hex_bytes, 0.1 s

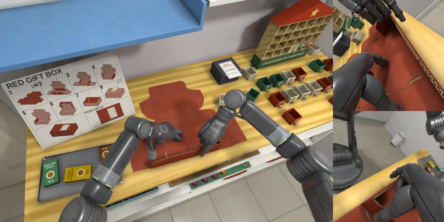R 188 742 335, -5 100 -5, -66 -7 -74, 63, tips 15 -6 124, 15 100 125, 6 44 75, -10 41 66, -21 39 60. L 16 780 367, 0 100 7, -94 3 -34, 96, tips 15 13 122, 23 -106 124, 7 -106 125, -10 -40 66, -22 -39 60. Base. Camera 795, 1 83 56, 100 -2 0

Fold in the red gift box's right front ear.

7D887F8068017F38AE5BC800800800800800800800800800800800800800800800800800800800800800130800800800800800800800800800800800800800800800800800800
